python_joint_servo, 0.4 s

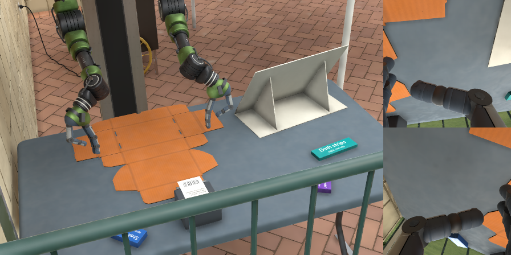R joints -7 27 50 -70 -58 -65, 732 -273 829, 48 -22 -85, -26 89 -38, 30, tips 0 27 116, 12 74 147, -12 74 147. L joints -3 28 51 -55 -66 -66, 709 288 815, 39 12 -91, 7 98 16, 30, tips 0 -27 116, 12 -74 147, -12 -74 147. Torso joints 686. Base. Camera 2211 -247 1876, -80 21 -57, 29 96 -5
right.servo_j([-0.115, 0.469, 0.867, -1.219, -1.016, -1.129])
right.gripper.move(0.030)
right.move_thumb(0.000, 0.027, 0.116)
right.move_index(0.012, 0.074, 0.147)
right.move_middle(-0.012, 0.074, 0.147)
left.servo_j([-0.056, 0.483, 0.893, -0.956, -1.150, -1.152])
left.gripper.move(0.030)
left.move_thumb(0.000, -0.027, 0.116)
left.move_index(0.012, -0.074, 0.147)
left.move_middle(-0.012, -0.074, 0.147)
torso.move(0.686)
base.move(0.000, 0.000, 0.000)

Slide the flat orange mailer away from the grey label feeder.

right.servo_j([-0.115, 0.463, 0.890, -1.209, -1.022, -1.149])
right.gripper.move(0.031)
right.move_thumb(0.000, 0.027, 0.115)
left.servo_j([-0.057, 0.475, 0.919, -0.950, -1.161, -1.168])
torso.move(0.675)
